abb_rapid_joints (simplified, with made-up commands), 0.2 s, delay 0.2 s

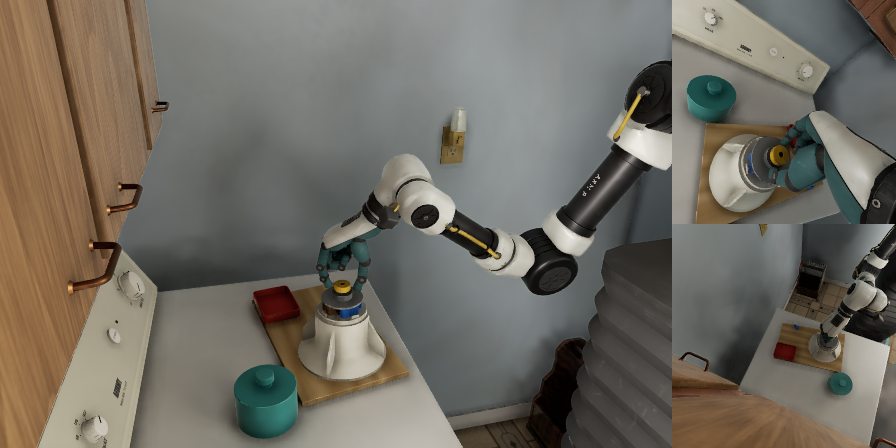R joints 14 15 112 -1 -92 27, 479 -340 165, 1 1 -100, 90 -45 0, 24, tips 15 20 125, 15 74 126, 6 43 74, -10 40 66, -21 39 60. Torso joints 459. Base. Camera 693 428 634, -23 -88 -40, -97 26 0
MoveAbsJ [14.2,15.3,111.6,-0.7,-92.2,27.2], v10, fine, tool0;
g_MoveTo 23.6;
Set_thumb [15.1,20.0,124.7];
Set_index [15.3,73.6,125.5];
Set_middle [6.2,43.5,73.9];
Set_ring [-9.9,40.4,65.5];
Set_little [-21.0,39.0,59.8];
Set_torso [458.7];
Set_base [0.0,0.0,0.0];

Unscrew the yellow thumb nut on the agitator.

MoveAbsJ [24.9,1.7,94.0,-34.9,-105.0,61.0], v800, fine, tool0;
g_MoveTo 23.3;
Set_thumb [15.2,19.4,124.7];
Set_index [15.3,74.0,125.5];
Set_middle [6.6,43.2,73.7];
Set_ring [-9.9,40.4,65.7];
Set_little [-20.7,39.0,59.9];
